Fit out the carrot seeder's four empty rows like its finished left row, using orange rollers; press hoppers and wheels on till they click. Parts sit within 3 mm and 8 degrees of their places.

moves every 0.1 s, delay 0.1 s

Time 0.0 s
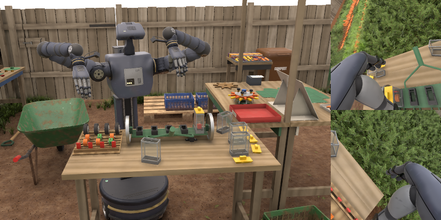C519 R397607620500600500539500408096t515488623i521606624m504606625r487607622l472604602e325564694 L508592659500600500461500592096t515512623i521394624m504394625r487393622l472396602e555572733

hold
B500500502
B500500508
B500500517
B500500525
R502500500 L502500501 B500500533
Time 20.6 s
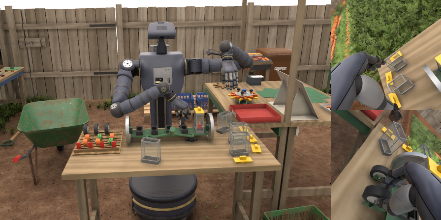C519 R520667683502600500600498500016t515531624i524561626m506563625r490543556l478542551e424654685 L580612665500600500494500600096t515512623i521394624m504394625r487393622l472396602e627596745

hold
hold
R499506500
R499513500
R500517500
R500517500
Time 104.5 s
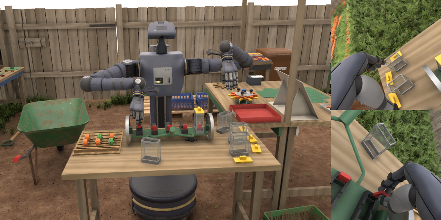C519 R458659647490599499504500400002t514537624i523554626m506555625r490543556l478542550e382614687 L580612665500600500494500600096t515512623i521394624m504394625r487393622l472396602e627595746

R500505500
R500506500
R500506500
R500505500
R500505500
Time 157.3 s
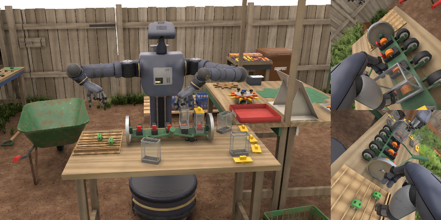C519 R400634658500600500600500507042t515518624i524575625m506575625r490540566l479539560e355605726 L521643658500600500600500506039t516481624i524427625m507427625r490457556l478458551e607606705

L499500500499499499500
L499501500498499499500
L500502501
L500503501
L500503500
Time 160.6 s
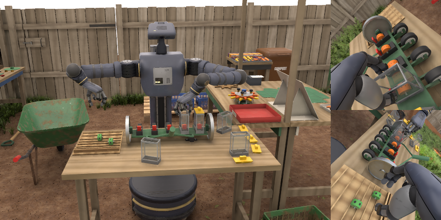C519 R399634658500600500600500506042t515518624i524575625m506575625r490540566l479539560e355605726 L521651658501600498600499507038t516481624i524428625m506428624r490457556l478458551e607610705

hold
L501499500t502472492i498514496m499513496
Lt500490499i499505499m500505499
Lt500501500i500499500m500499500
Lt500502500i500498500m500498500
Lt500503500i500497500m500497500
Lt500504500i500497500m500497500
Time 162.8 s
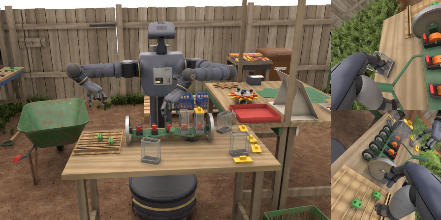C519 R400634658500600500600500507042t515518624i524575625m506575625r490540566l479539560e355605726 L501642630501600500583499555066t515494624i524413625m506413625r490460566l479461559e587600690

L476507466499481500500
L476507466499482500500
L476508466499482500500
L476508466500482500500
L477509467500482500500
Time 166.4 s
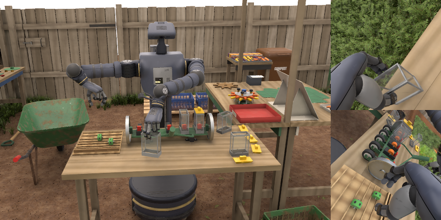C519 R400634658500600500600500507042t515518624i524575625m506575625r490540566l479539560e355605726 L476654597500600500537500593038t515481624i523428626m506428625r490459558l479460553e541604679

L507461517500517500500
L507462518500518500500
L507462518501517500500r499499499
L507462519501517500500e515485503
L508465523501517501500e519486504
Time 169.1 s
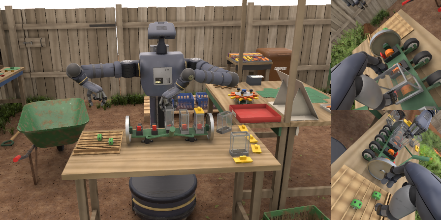C519 R400634658500600500600500507042t515518624i524575625m506575625r490540566l479539560e355605726 L500643657500600500600500506038t515481624i523428626m506428625r490458556l478459551e592611693

L500503501
L500504500
L500504500e500499500
L500503500e502497501
L501503500e500500500
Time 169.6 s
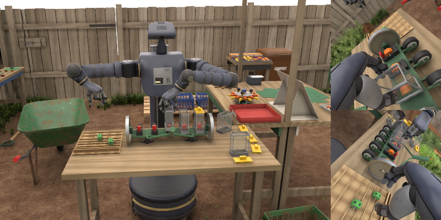C519 R400634658500600500600500507042t515518624i524575625m506575625r490540566l479539560e355605726 L499645657501600500600499506038t515481624i523428626m506428625r490458556l478459551e592611693

L500503500t501474493r500499500
hold
hold
hold
L500503501t503466489i499518495m500517494
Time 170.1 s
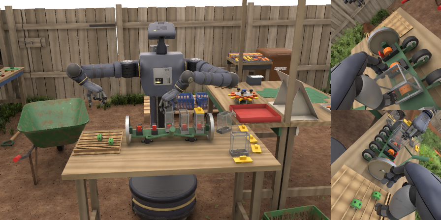C519 R400634658500600500600500507042t515518624i524575625m506575625r490540566l479539560e355605726 L500647657501600500600499506038t515481624i523428626m506428625r490457556l478459551e592612693

L501507501t503464488i498519494
L501509500m499518494
L500510500i498519495
L500510500
L500510501
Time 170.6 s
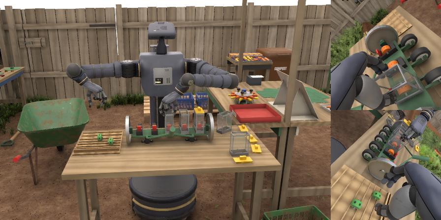C519 R400634658500600500600500507042t515518624i524575625m506575625r490540566l479539560e355605726 L500651657501600500600499506038t514481624i524428625m506428625r490457556l478459551e592614693

L501514501
L501518500
L501519500
L501520499
hold
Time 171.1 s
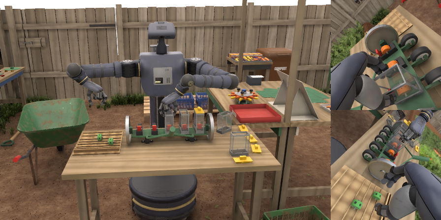C519 R400634659500600499600500507042t515518624i524575625m506575625r490540566l479539560e355605726 L499652657500600498600500507038t514482624i524429625m506429624r490457556l478459551e592615693

hold
L501513500
L502507500
L501502499
L502498500
L502498500
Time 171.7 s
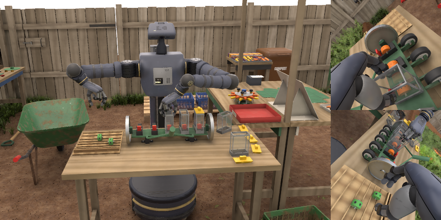C519 R400634658500600500600500507042t515518624i524575625m506575625r490540566l479539560e355605726 L499651657501600500600499506038t514482624i524429625m506429625r490457556l478459551e592615693

L501498500
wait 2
L501499500t503472492i498514496m500513495
L501500500t501490499i499505499m500505499
Lt500501500i500499500m500499500
Lt500502500i500498500m500498500
Lt500503500i500497500m500497500
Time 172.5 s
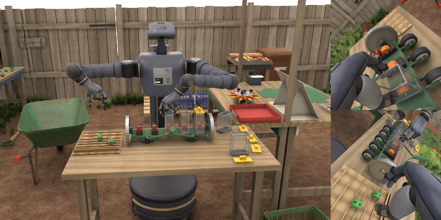C519 R400634658500600500600500507042t515518624i524575625m506575625r490540566l479539560e355605726 L499651657500600500600500506040t514482624i524427625m506427625r490457556l478459551e592615693

Lt500504500i500497500m500497500
Lt500510500i500489500m500488500r500502503l500500503
L500499501t501509500i500488500r500501503l500501503
L500492501i500491500r500502507l501502506
L500484500r500500504l500501503e500490499
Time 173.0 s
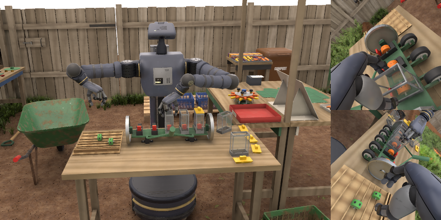C519 R400634658500600500600500507042t515518624i524575625m506575625r490540566l479539560e355605726 L500651657501600500600499506061t514492624i524416626m506416625r490458559l478459553e592615693

L504475497500498500500r500500504e502485500
L510471494500494500500r500500502l500500502e505483502
L521479491500489500500t500499500r500500502e512488508
L530489487500485500500r500500502e519494514
L536496484500483501500r500501501l501500502e521495517
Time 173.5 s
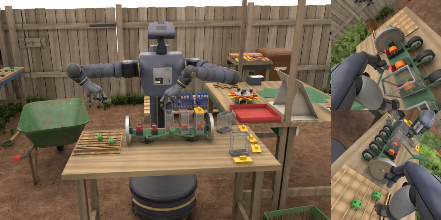C519 R399634658500600500600500507042t515518624i524575625m506575625r490540566l479539560e355604726 L504639655501600500599499515066t515494624i524413626m506413625r490459564l478460558e595608695

L537499483500482500500r500501501
L537499483500482500500
L536500483500482500500
L536500483500481500500
L537501483500481500500
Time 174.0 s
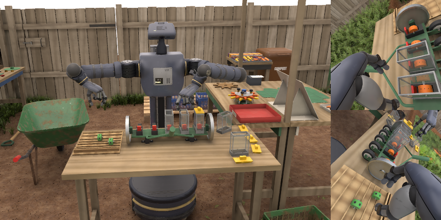C519 R400634658500600500600500507042t515518624i524575625m506575625r490540566l479539560e355605726 L526638645500600500586500550065t515493624i524413626m506413625r490460566l479460559e608606706

L537503483500482500500
L536505483500482499500
L536506483500482499500e510497513
L536506483500482500500
L536506483499481500500
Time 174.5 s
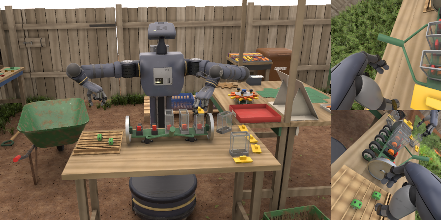C519 R400634658500600500600500507042t515518624i524575625m506575625r490540566l479539560e355605726 L544640636500600501566499575065t515493624i524413626m506413625r490460566l479460559e612606712

L536508483499481499500
L536507483500482499500
L536507483500482500500
L536507483500482500500
L536507484500481500500
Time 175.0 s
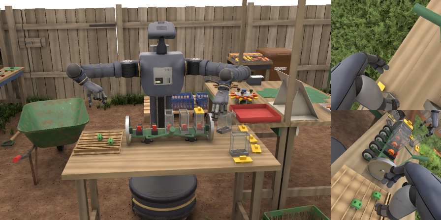C519 R400634658500600500600500507042t515518624i524575625m506575625r490540566l479539560e355605726 L564644626500600500536500593065t515493624i524413626m506413625r490460566l479460559e615607716

L536507484499481500500
L535507483499482499500e499498498
L534508484500483499500e497498495
L531510485500484500500e497502496
L523513489500488500500e497503496
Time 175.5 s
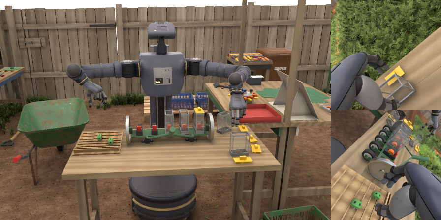C519 R400634658500600500600500507042t515518624i524575625m506575625r490540566l479539560e355604726 L585648616500600500499500600065t515493624i524413626m506413625r490460566l479460559e614607715

L514513494500493499500
L506508498499497499500
hold
hold
L500499500
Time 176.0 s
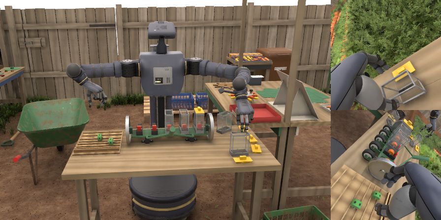C519 R400634658500600500600500507042t515518624i524575625m506575625r490540566l479539560e355604726 L591653613500600500489500599065t515493624i524413626m506413625r490460566l479460559e614609714

hold
L500506500t500495500i499504500m500505500
L500518500
L500525500t500495500i500504500m500505500
L500525499t500496500i500504500m500505500
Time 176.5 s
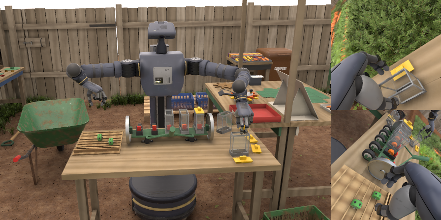C519 R400634658500600500600500507042t515518624i524575625m506575625r490540566l479539560e355604726 L591659613500600500490500599057t515489624i523417626m506418625r490460566l479460559e614611714

L500520499t500496500i500505500m500505500
L500512500t500496500i500505500m500505500
L500505500t500496500i500505500m500505500
Lt500496500i500505500m500505500
Lt500496500i500505500m500505500
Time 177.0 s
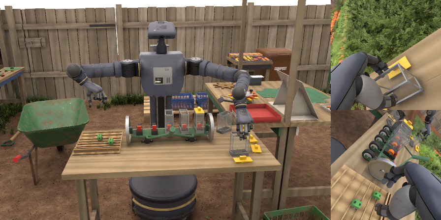C519 R400634658500600500600500507042t515518624i524575625m506575625r490540566l479539560e355604726 L591665613500600500490500599045t515484624i524423626m506425625r490460566l479460559e613613714

Lt500496500i500506500m500501500
Lt500501500i500506500
Lt500491499i500504499m500505499r500500499l500500499
Lt501480496i499508498m500510497r500500497l500500497
L500500501t502472493i499511497m500512496
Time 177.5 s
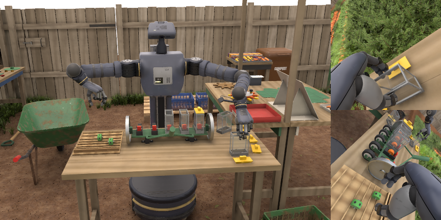C519 R400634658500600500600500507042t515518624i524575625m506575625r490540566l479539560e355604726 L591665613500600500490500599040t515482624i524428626m506427625r490460565l479460558e613614714

Lm500512496r500500497
Lt502473493i498514497m499514496r500500497l501499498
Ll501499498
Lr500500497l501499498
L500498500l500500498
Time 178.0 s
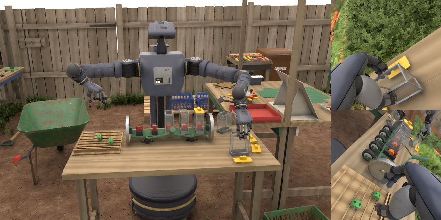C519 R400634658500600500600500507042t515518624i524575625m506575625r490540566l479539560e355604726 L591665613500600500490500599038t515481624i523428626m506428625r490460561l479460555e614614714

L500492500r500499497l500500498
L498483500
L493471503500503500500r500499498l500499498
L485463506500506500500e502483500
L474463510500511500500e502484501
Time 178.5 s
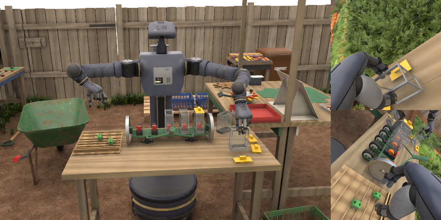C519 R400634658500600500600500507042t515518624i524575625m506575625r490540566l479539560e355604726 L587654614500600500494500600038t515481624i523428626m506428625r490459557l478459552e614609714

L465466513500515500500r500499499
L460468514501517500500
L459469515501517500500
L458469516500518500500
L457470516500518500500
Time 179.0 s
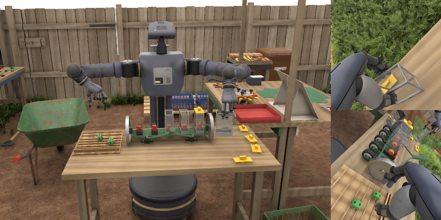C519 R400634658500600500600500507042t515518624i524575625m506575625r490540566l479539560e355605726 L569638621501600500521500598038t515481624i523428626m506428625r490458556l478458551e614605714

L457469515500518501500
L458470515501517501500e491488489
L458471516501517500500e490485489
L457473516500518500500
L454477517500518500500
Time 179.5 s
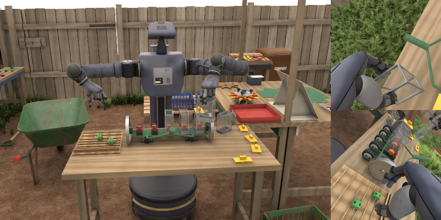C519 R400634658500600500600500507042t515518624i524575625m506575625r490540566l479539560e355605726 L545622630501600500553500585038t515481624i523428626m506428625r490458556l478458551e609598708

L453482517500518501500
L452489518501518501500
L450495518501517500500
L449498519500517500500e479497482
L449500519500518500500e477497482
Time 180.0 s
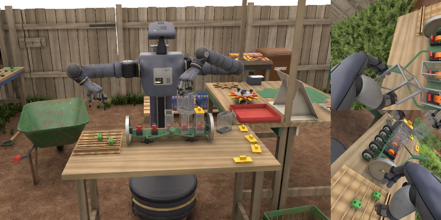C519 R400634658500600500600500507042t515518624i524575625m506575625r490540566l479539560e355605726 L516615641501600500580500560038t515481624i523428626m506428625r490458556l478458551e597595697

L450500519500518500500e475498482
L450501518500517501500e471499481
L452503517500517501500
L455509517500518500500
L462521515500518500500
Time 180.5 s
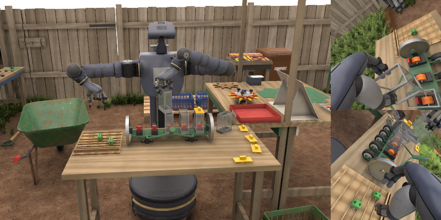C519 R400634658500600500600500507042t515518624i524575625m506575625r490540566l479539560e355605726 L492616651500600500594500533038t515481624i523428626m506428625r490458556l478458551e585594689

L470533511500516501500
L480543507500514501500
L487547505500511500500e494524497
L494540503500506500500e497519499
L498529502
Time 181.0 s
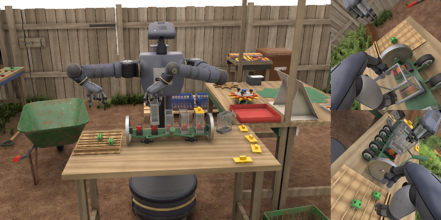C519 R400634658500600500600500507042t515518624i524575625m506575625r490540566l479539560e355605726 L479637655501600500600499507038t515481624i523428626m506428625r490458556l478458551e574605684

L500516501500501500500
hold
hold
hold
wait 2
L500500501500499501500
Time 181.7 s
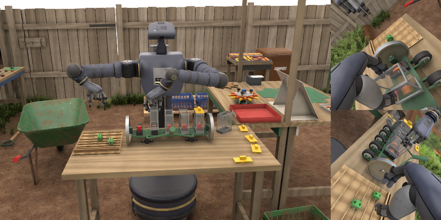C519 R400634658500600500600500507042t515518624i524575625m506575625r490540566l479539560e355605726 L478643656501600500600499506038t515481624i523428626m506428625r490458556l478458551e574610684

L499500501499499501500
L500501501
L500502500
L500504500
L500504500
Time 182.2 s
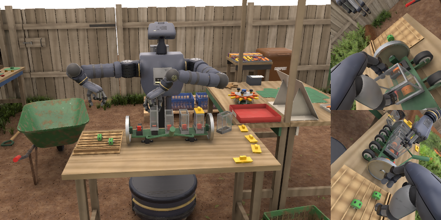C519 R400634658500600500600500507042t515518624i524575625m506575625r490540566l479539560e355605726 L478644656500600499600500507038t515481624i523428626m506428625r490458556l478458551e575610684

L500504501
L500503501
L500503500
L500503500
hold
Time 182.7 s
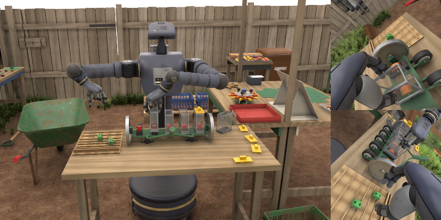C519 R400634658500600500600500507042t515518624i524575625m506575625r490540566l479539560e355605726 L478646656500600499600500507038t515481624i523428626m506428626r490458556l478458551e575612684

hold
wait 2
L501503500t501469491i499516496m500516494r499499499
L501507500t502464488i499518495m500518493
L500510500t502463488i499519495
L500509500m500519493
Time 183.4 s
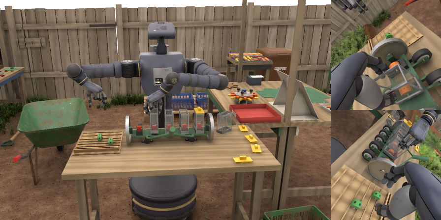C519 R400634658500600500600500507042t515518624i524575625m506575625r490540566l479539560e355605726 L478648656500600499600500507038t514481624i524428625m506428625r490457556l478458551e575613684

L500510501t504463488
L500511501
L500513500
L500518500
L500519500
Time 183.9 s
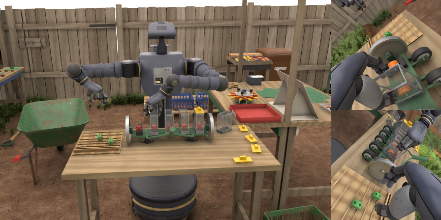C519 R400634659500600500600500507042t515518624i524575625m506575625r490540566l479539560e355605726 L478651656499600498600501507038t514481624i525429625m507428625r490457556l478458551e575615685

L501520500
L500520500
R499501498 L500518500
L501513500
L501506500
L501501500
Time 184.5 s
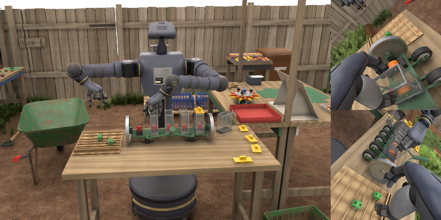C519 R400634659500600500600500507042t515518624i524575625m506575625r490540566l479539560e355605726 L478651656499600498600501507038t514482624i524430625m507429624r490457556l478458551e575615685

L501498500
R501499499 L501497501e501495500
hold
hold
hold
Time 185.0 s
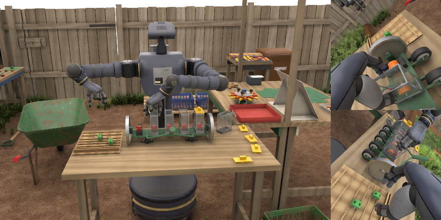C519 R400634658500600500600500507042t515518624i524575625m506575625r490540566l479539560e355605726 L478651656500600499600500507038t515481625i525429625m507428625r490457556l478458551e575614684

L500499501t503471492i498514496m499514495
Lt501490499i499505499m499505499
Lt500501500i500499500m500499500
Lt500502500i500498500m500498500
Lt500502500i500497500m501497500
Lt500503500i500496500m500496500
Lt500509500i500489500m500489500r500500503l500501502
L500499500t501515500i500482500m499482500r500501504l501502506
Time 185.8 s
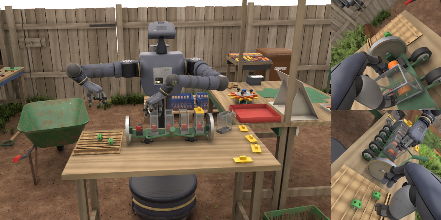C519 R400634658500600500600500507042t515518624i524575625m506575625r490540566l479539560e355604726 L478651656500600499600500507045t514485625i525425625m507425625r490457556l478458551e575614684

L500493500t501521500i499477500m499477500r500502507l500501504
L501485500t501520498i499479499m499479500r500501504
L506477502500499500500r500499503l500500502
L513473504500498500500i500495499r500500502
L526478508500496500500r500500502
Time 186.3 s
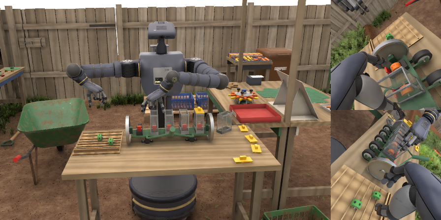C519 R400634658500600500600500507042t515518624i524575625m506575625r490540566l479539560e355604726 L479645656500600499600501507096t515509624i524396625m506396626r490459562l478460556e576611684

L537488512500494500500l501500502
L544495514500493500500r500500502e542497523
Re500499500 L547499515501493500500e543498527
L548500516501493500500r500501501l500501501e542501532
L548500516501493500500e540500535
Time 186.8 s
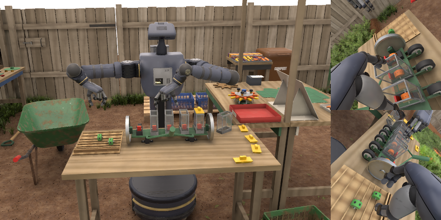C519 R400634658500600500600500507042t515518624i524575625m506575625r490540566l479539560e355605726 L499638662499600499598501518096t515513623i524394624m506394626r490459565l479460559e595608694

L548500516501492499500
L547499516501492499500
L547499516500493500500
L548501516500493500500
L548500516501493500500
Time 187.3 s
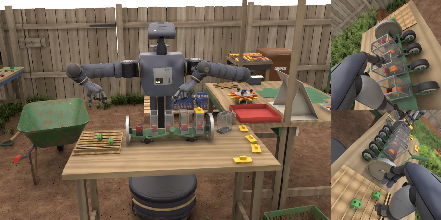C519 R400634658500600500600500507042t515518624i524575625m506575625r490540566l479539560e355604726 L525638671500600499595501532096t515513623i524394624m506394626r490460566l478461560e615609716

L548500516501493499500
L548500515501492499500
L547501515501492500500
L547504516500493500500
L546507515500493499500
